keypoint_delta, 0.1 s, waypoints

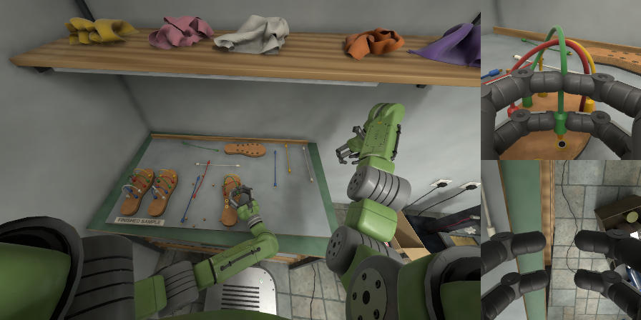R 491 583 456, 0 100 1, 100 0 -6, 21, tips 18 -18 131, 18 18 131, -18 19 131, -18 -19 131. L -19 649 347, -44 4 89, 90 0 45, 0, tips 17 7 130, 18 -5 130, -18 -10 129, -18 10 129. Base. Camera 733, 0 78 62, 100 0 0

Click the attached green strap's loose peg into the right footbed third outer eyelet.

R500500498497500504506500503t500499500i500501500m500501500r500499500 L501502500500501501500501501t501475478i500535463m500534468r500465467 B500500500
